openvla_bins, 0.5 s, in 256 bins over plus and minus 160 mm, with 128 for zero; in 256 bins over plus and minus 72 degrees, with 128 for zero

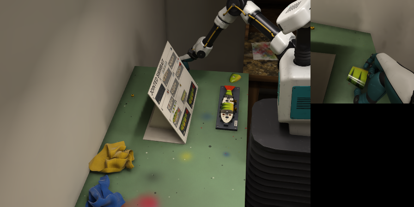R 123 -148 2121, -15 92 37, -83 -32 46, 38, tips 16 10 113, 15 84 115, 6 43 74, -10 40 66, -21 39 60. Base. Camera 1226, -5 -78 -63

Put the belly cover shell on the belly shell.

127 128 129 128 128 128 65 129 133 124 128 123 125 128 128 128 128 128 128 128 128 128 128 128 128
